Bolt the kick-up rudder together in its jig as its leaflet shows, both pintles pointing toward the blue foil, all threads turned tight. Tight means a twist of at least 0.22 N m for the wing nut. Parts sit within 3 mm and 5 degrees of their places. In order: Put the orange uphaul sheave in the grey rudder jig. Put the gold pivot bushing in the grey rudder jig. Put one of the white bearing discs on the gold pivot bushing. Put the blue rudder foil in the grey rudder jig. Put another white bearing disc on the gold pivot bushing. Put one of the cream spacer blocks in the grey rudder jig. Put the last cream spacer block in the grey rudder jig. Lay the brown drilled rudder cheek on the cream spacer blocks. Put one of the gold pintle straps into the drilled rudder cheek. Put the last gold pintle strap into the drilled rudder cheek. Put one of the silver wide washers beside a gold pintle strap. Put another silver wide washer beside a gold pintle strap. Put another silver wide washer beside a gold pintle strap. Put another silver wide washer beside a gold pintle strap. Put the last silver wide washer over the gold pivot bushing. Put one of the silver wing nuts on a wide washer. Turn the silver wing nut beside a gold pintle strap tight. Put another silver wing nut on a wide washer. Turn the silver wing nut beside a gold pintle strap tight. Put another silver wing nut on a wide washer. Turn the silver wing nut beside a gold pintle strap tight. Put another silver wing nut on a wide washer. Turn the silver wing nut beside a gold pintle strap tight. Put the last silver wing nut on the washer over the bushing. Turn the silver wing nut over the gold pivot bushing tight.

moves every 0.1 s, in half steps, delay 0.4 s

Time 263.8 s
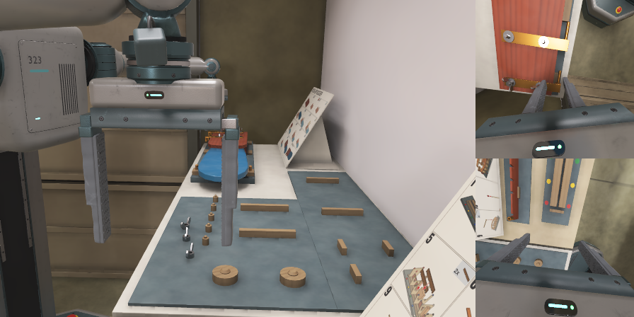C514 R480549348500600500400500502128e396491334 L472573666501600500404501473043e387505655

L551498468502486498500
L542498445502486498500e536502499
L524498435500486498500e516508499
L506498432500486500500
L484496441500486500500
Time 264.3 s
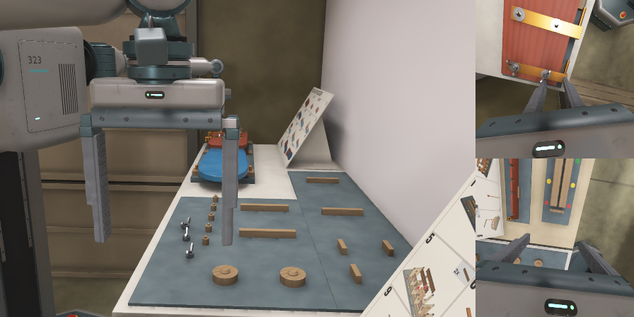C514 R480549348500600500400500502128e397491334 L476573673499600500407499463042e394504655

L463498461500486500500
L451498480500486500500
L446498506498484500500
L445498528498484500500
L456498546498484500500
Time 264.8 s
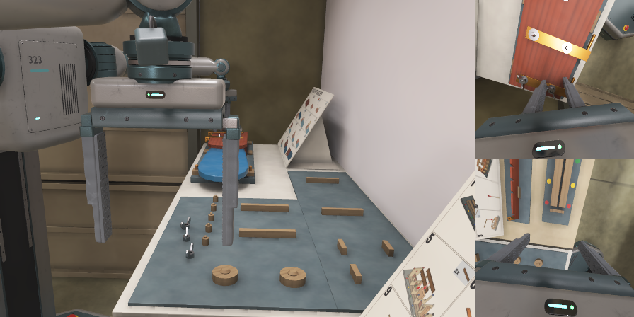C514 R480549348500600500400500502128e397491334 L482573662500600501411500454043e397504655

L472498557500484500500
L494498558500484500500e510504500
L518498549500484500500
L539498527500486500500
L552498508502486500500
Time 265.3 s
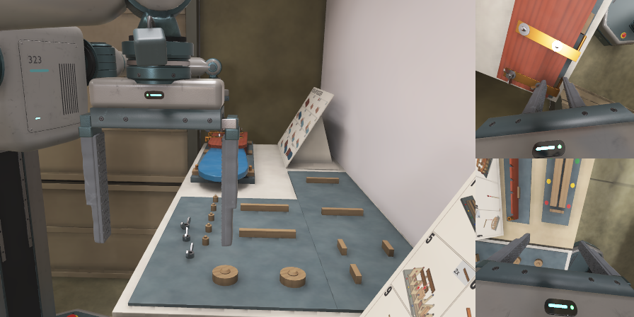C514 R480549348500600500400500502128e396491334 L473573663500600500416500446043e388504655

L559498482502486500500
L555498462502484500500
L542498445502484500500
L526498437500486498500
L500498440500486498500
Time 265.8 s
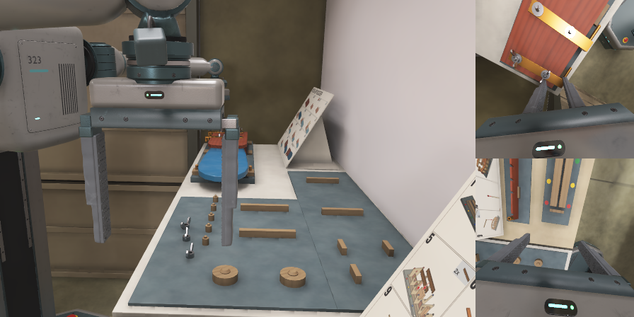C514 R480549348500600500400500502128e397491334 L476573671500600499422499438042e392504655

L478498451500486498500e478504501
L457498470500486500500e462506501
L444498490500486500500e452508500
L442498512498486500500e452504500
L445498532498484500500e452506498
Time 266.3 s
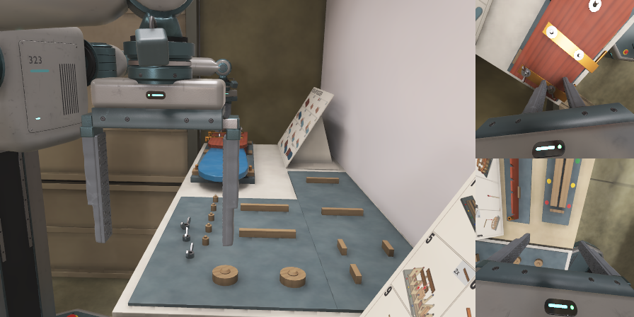C514 R481549348500600500400500502128e397491334 L484574663499600500428500431043e399504655

L458498547498484500500
L476500555500484500500
L502500550500484500500
L527500539500484500500
L547498522500484502500
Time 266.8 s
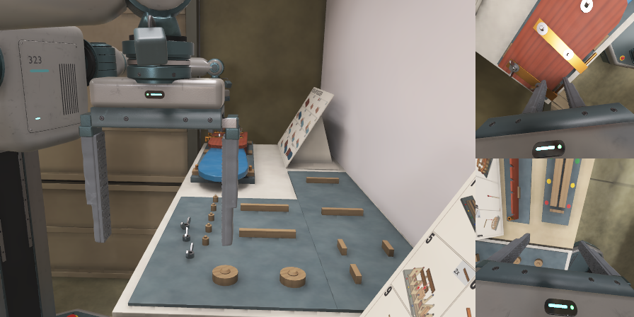C514 R480549348500600500400500502128e396491334 L475574660500600500435500424043e390505655

L560498502502486500500
L563498480502486500500
L557498460502486500500
L542498447500486498500e538502499
L522498443500486498500e518504499
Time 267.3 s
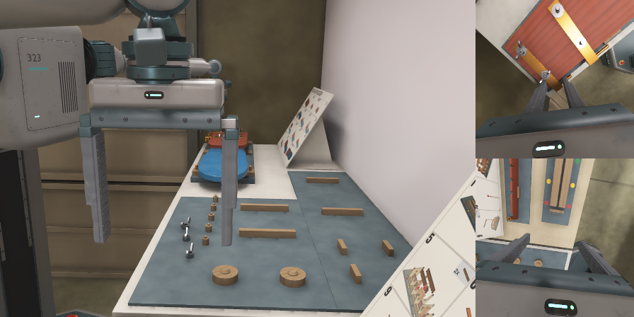C514 R480549348500600500400500502128e397490334 L475574668500600499443499418042e392505655

L494498448500486498500e494510500
L469496459500486500500e474508501
L449498476500486500500e454502502
L438498494500484500500e446500502
L437498516500484500500e444502500
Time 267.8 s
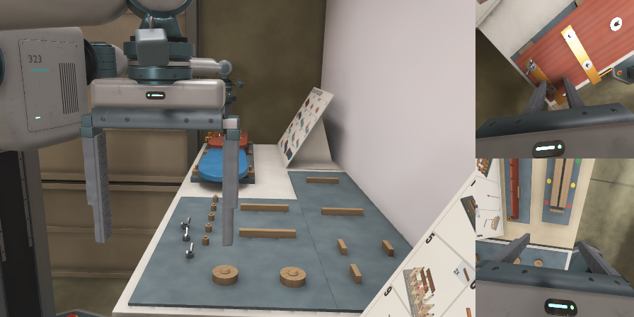C514 R481550348500600500400500502128e397491334 L485574663500600500452500413043e401504655

L445498532498484500500
L462498545498484500500
L484500551498484502500
L514500545500486502500
L539500537502484502500
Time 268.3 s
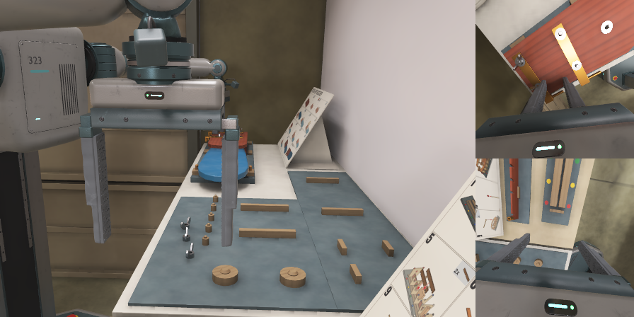C514 R480549348500600500400500502128e396491334 L478574658500600501460501408043e393505655

L557498520502484500500
L562498506502486500500
L542498504502490498500
L516498509
L496498512
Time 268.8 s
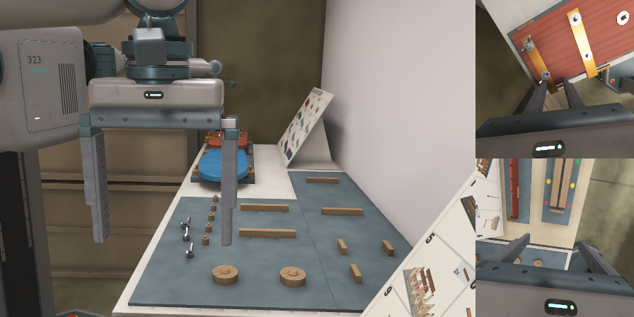C514 R480549348500600500400500502128e397491334 L476574666499600499469499405042e392505655

hold
hold
L498498500500500500460
L498498498500500500460
L498498498500500500471
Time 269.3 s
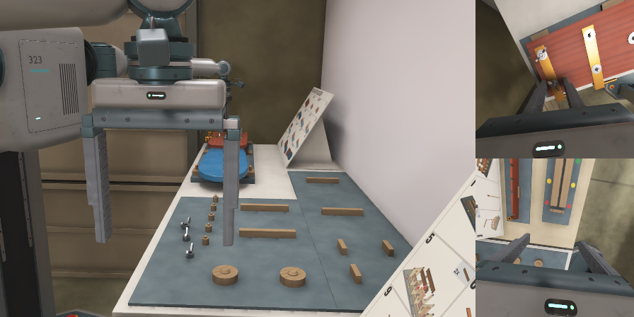C514 R481549349500600500400500502128e397491334 L483574668499600500476500403043e399504655

hold
L498496498500508500500
L498496500500546500500e506504500
L498496500500592500500
L498496500500628500500
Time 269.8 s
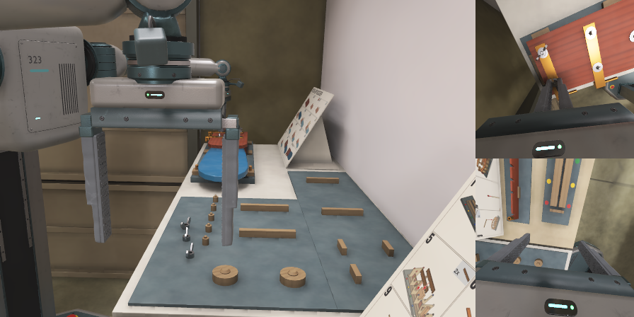C514 R480549348500600500400500502128e397491334 L483574669500600500476500403014e399504655

L498496500500646500500e504502498
L498496500500654500500
L498496500500658500500
L500496500500658500500e502504498
L500496500500652500500
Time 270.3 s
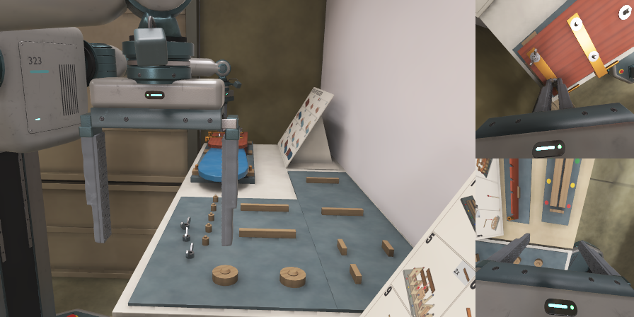C514 R480549348500600500400500502128e397491334 L483574669500600500444500417014e399504655

L500496500500614498500
L500496500500572498500
hold
hold
hold
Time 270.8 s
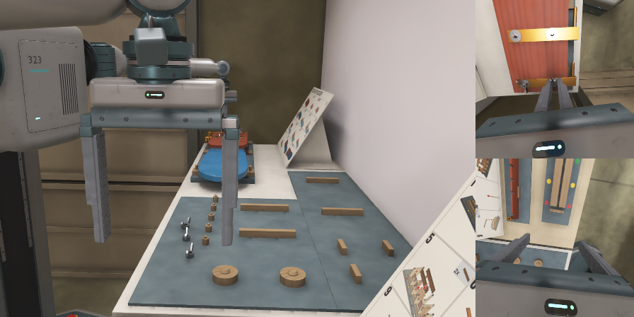C514 R480549348500600500400500502128e397491334 L482574669499600500400499493014e399504655

hold
hold
hold
hold
L500496500500548500500
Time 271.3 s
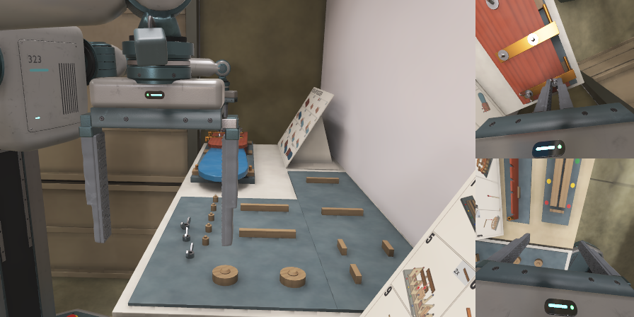C514 R480549348500600500400500502128e397491334 L482574669500600500405500531015e399504655

L500496500500588500500
L500496500500590500500e504500500
hold
hold
L500496500500516498500
hold
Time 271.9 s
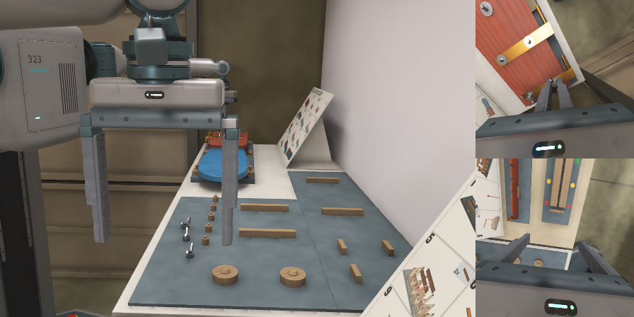C514 R480549348500600500400500502128e397491334 L482574669500600500411500545015e399504655

hold
hold
hold
hold
hold
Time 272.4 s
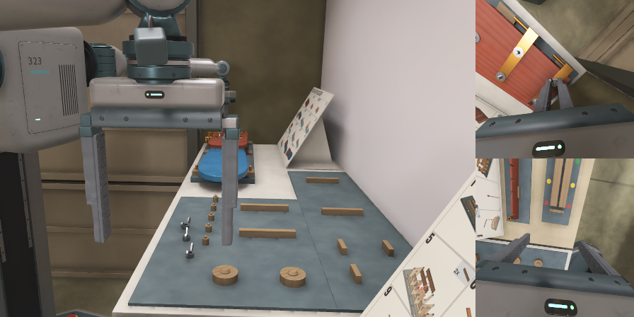C514 R480549348500600500400500502128e397491334 L482574669500600500425500566016e398504655

hold
hold
hold
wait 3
L500496500500552500500
L500496500500590500500
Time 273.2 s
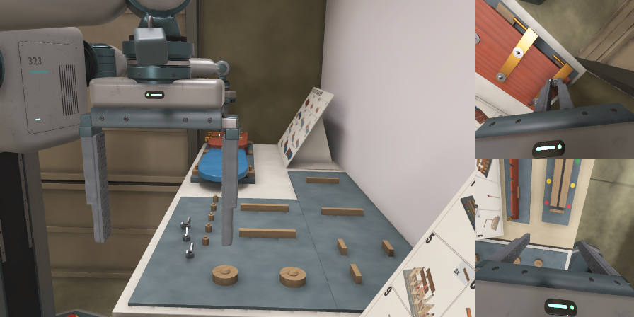C514 R480549348500600500400500502128e397491334 L482574669500600500425500566016e398504655

L500496500500592500500
hold
L498496498502534500500
hold
hold
hold
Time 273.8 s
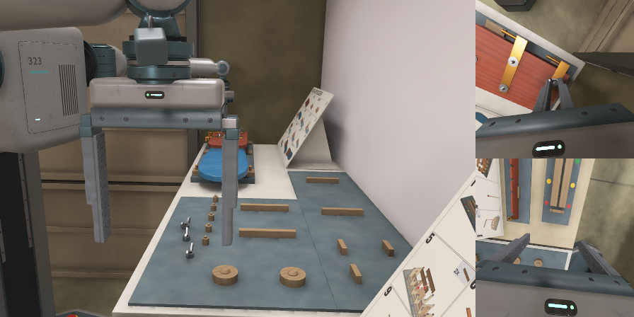C514 R480549348500600500400500502128e397491334 L482574669500600500447500585019e399504655

hold
hold
hold
hold
L498496498500506500518
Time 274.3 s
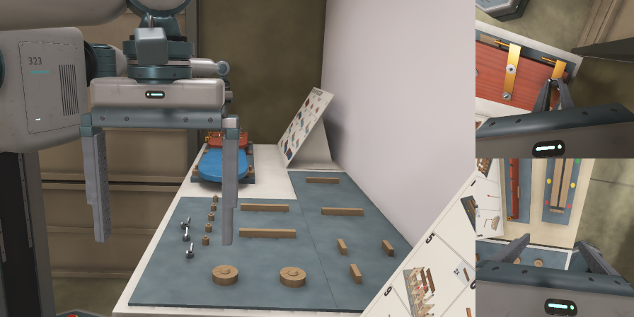C514 R480549349500600500400500502128e397491334 L483575669500600500457500591020e399503655

hold
hold
hold
L498490500
L498468500e502504498
L498446488e502502500
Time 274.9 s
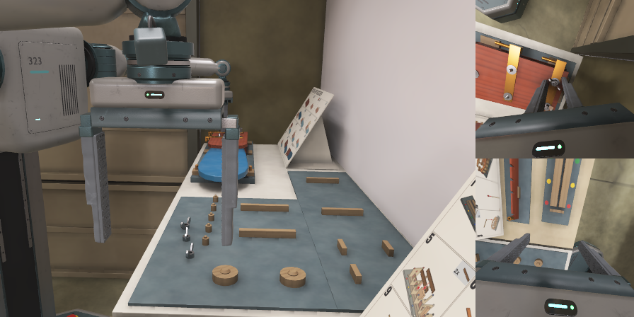C514 R480549348500600500400500502128e397491334 L483574669500600500459500591038e399503655

L497430462500496498500e496506500
L495432430500494498492
L492452394500490500500
L491474368500488500500
L489494352500486502500
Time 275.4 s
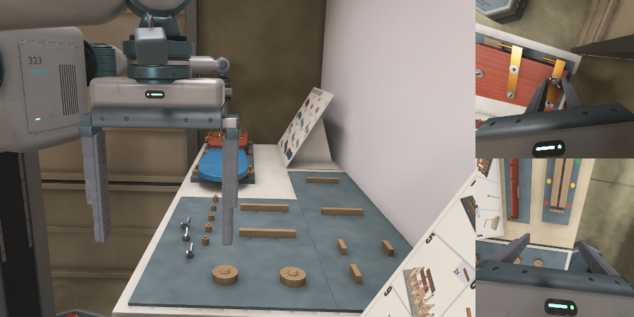C514 R480549348500600500400500502128e397491334 L483571669500600500460500592038e399504655

L490504346498484500500e512502498
L490508344498484500500e522504499
L490510344498484500500e536504497
L490510344498486500500e546500496
L490510344498486500500e558498494
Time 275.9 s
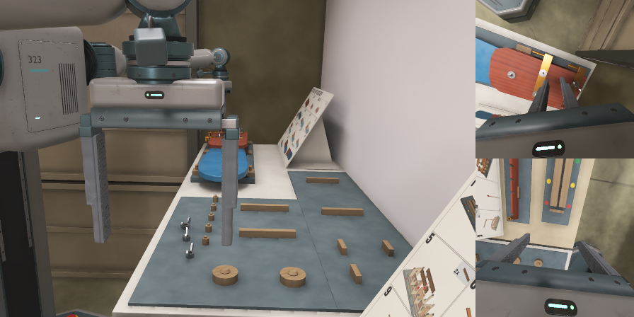C514 R480549348500600500400500502128e397491334 L482563647500600501454499589030e397503655

L490510342498486500500
L490510342498484500500
L490512342498484502500
L490512344496484502500
L490512344496486502500
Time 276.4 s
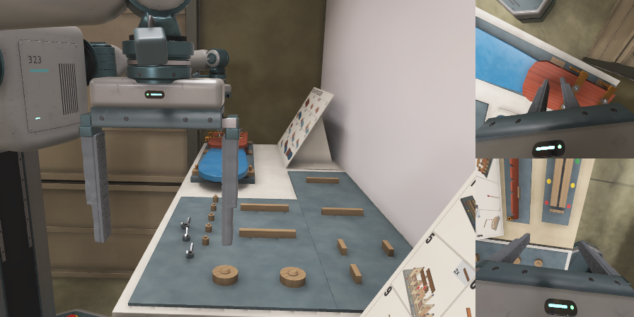C514 R480549348500600500400500502128e397491334 L481565621501600502446499584030e403504655

L490510344498486500500
L490510344498486500500
L490510344498484500500
L490510344498484500500
L490510346498484500500e655500415
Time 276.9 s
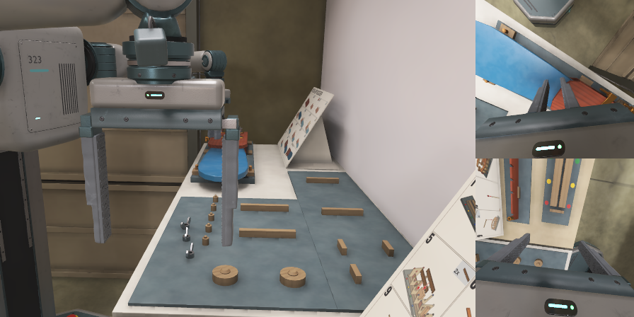C514 R480549348500600500400500502128e397491334 L479568589500600501437499578030e420502652

L488512345498486500500e656498402
L488510345498486500500e654498385
L490510346498484500500e649500373
L490510346498484500500e641502361
L490510346498484500500e631502351
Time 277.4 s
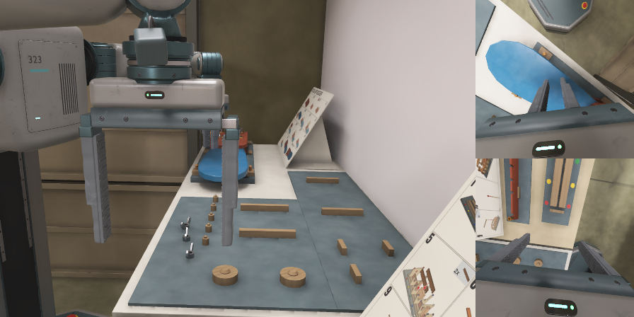C514 R480549348500600500400500502128e396491334 L478570559500600501429499571030e447503641

L490510346498486500500
L490510346498486500500
L490510346498486500500
L490512346498484500500
L490512346498484500500
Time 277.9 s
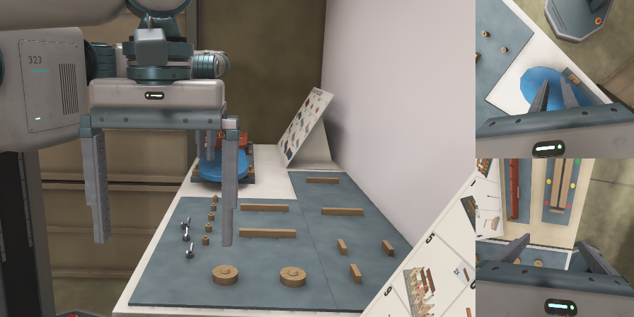C514 R480549348500600500400500502128e396491334 L476572530500600501423500563030e475502617

L490510346498484500500
L490510346498486500500e542508329
L489510348498486500500
L489510348498486498500
L489512348498484498500
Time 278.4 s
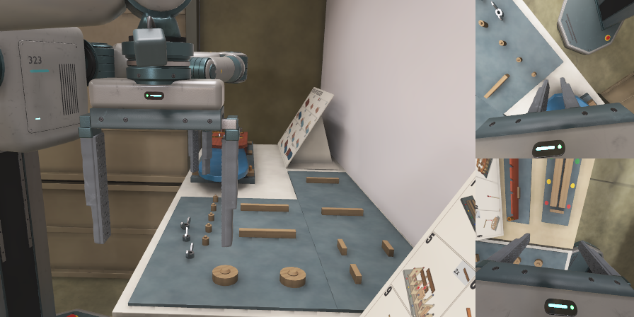C514 R480549348500600500400500502128e396491334 L475574500500600501417499555030e494504585

L489510352498486498500
L491510360498486500500
L492508376498488500500
L494506398498490500500
L495504426498492500500
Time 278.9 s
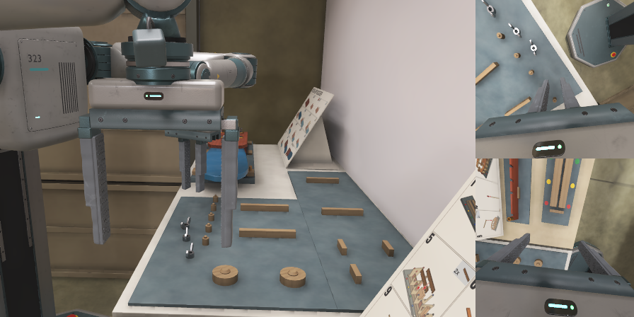C514 R480550348500600500400500502128e396490334 L473577471500600501412499547030e500506553

hold
L499500480
hold
hold
hold
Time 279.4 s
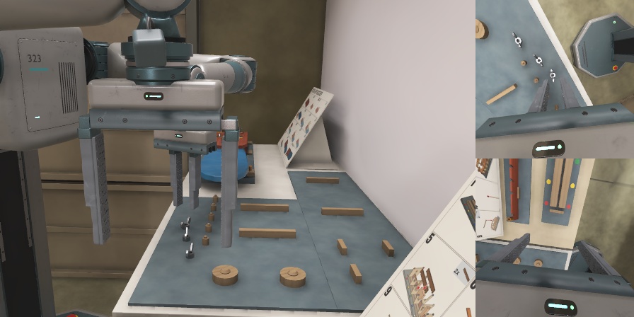C514 R480550348500600500400500502128e396490334 L472578449499600501408499540030e499508530

L498498502
hold
L498498504
L498498506
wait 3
L500514502500500498496
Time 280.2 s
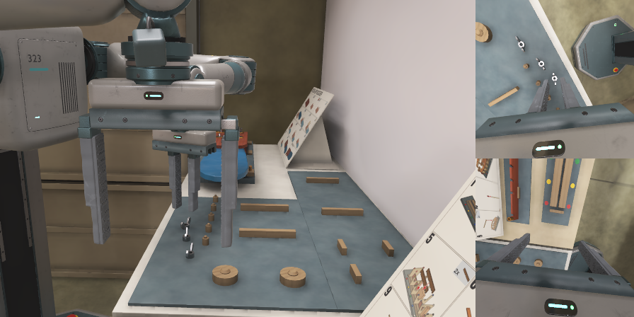C514 R480549348500600500400500502128e396490334 L472579447500600501408499540030e498509528

L500530502
L500546502e498522496
L500552502498500500500
L500550502
L500542502
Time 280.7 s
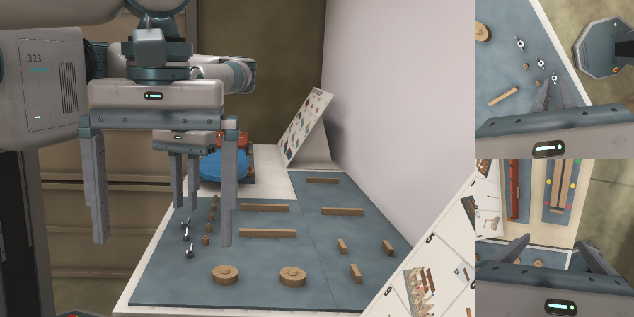C514 R480549348500600500400500502128e396490334 L472579448500600501408500540026e498509528

L498528502
hold
hold
hold
hold
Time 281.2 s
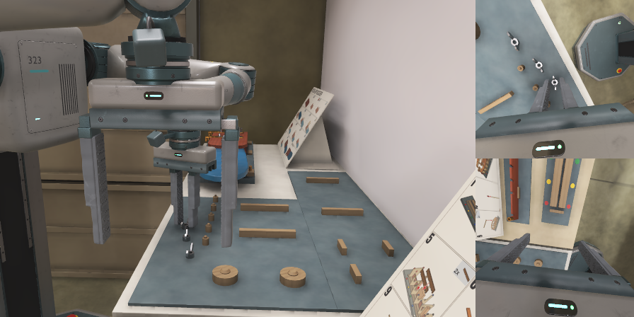C514 R480549348500600500400500502128e396491334 L472588448500600500408500540026e498513528

L500498502500500500474
hold
hold
hold
L498494502
L498476502
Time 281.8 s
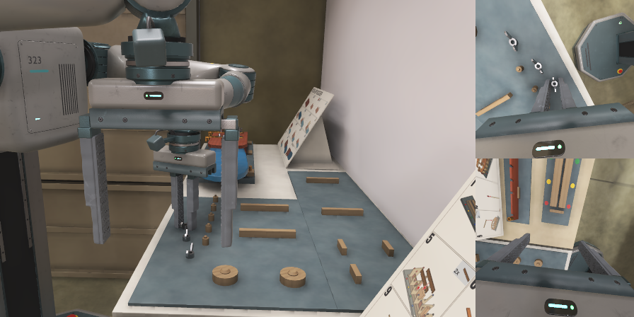C514 R480549348500600500400500502128e396491334 L472590448500600500408500540015e498515528

L498454506
L503430524500494500500
L508418550500488500500
L515430587500480500500
L520448617500472500500
L523470639500468500500
